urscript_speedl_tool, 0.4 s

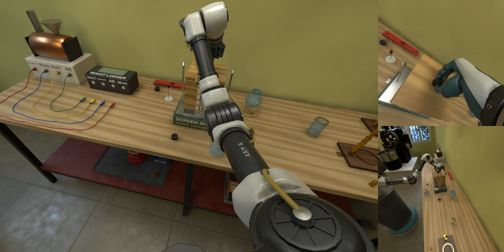R 100 310 696, 3 100 2, 25 -3 97, 15, tips 14 30 125, 24 61 126, 5 59 125, -10 43 56, -22 42 51. Base. Head -42 40. Camera 602, 4 69 72, 100 -6 0

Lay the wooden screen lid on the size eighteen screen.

speedl(in_tool([-0.008, -0.008, 0.004, -0.05, 0.02, 0.01]), a=5)
rq_move(254)
set_thumb([0.000, 0.000, 0.000])
set_index([0.000, 0.000, 0.000])
set_middle([0.000, 0.000, 0.000])
set_ring([0.000, 0.000, 0.000])
set_little([0.000, 0.000, 0.000])
set_base([0.000, 0.000, 0.000])
set_head([0.00, 0.00])
